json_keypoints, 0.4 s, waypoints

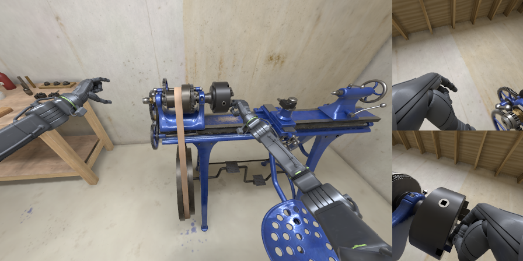R 707 -218 116, 79 45 -42, 47 0 88, 0, tips 18 37 68, 15 37 103, 5 37 62, -8 33 56, -19 33 50. L 671 298 236, 69 -49 -53, -61 0 -79, 48, tips 12 2 104, 13 -81 105, 5 -37 62, -9 -34 56, -18 -33 50. Camera 127 -6 493, 74 -6 -67, -8 -100 0
{"right": {"points": [612.3, -271.7, 166.0, 702.4, -217.9, 107.0, 711.8, -217.9, 124.6], "thumb": [17.6, 36.7, 67.6], "index": [15.1, 36.5, 103.2], "middle": [5.2, 36.6, 62.4], "ring": [-8.3, 33.3, 55.9], "little": [-18.9, 32.6, 50.1]}, "left": {"points": [588.2, 356.9, 299.5, 650.5, 298.5, 208.6, 692.1, 298.4, 262.7], "thumb": [12.4, 2.0, 104.2], "index": [12.8, -81.0, 105.1], "middle": [5.4, -36.8, 62.3], "ring": [-8.7, -33.5, 55.6], "little": [-18.2, -32.5, 49.8]}}

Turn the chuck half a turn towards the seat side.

{"right": {"points": [624.2, -269.2, 137.9, 721.2, -216.6, 89.5, 728.5, -216.6, 108.6], "thumb": [17.3, 37.6, 67.3], "index": [11.1, 52.5, 107.2], "middle": [5.2, 36.9, 62.3], "ring": [-8.2, 33.4, 56.2], "little": [-18.9, 32.7, 49.7]}, "left": {"points": [587.6, 357.1, 299.4, 649.8, 298.6, 208.4, 691.4, 298.6, 262.5], "thumb": [12.4, 1.1, 104.1], "index": [12.8, -81.2, 105.0], "middle": [5.4, -36.8, 62.4], "ring": [-8.8, -33.5, 55.7], "little": [-18.0, -32.5, 49.9]}}
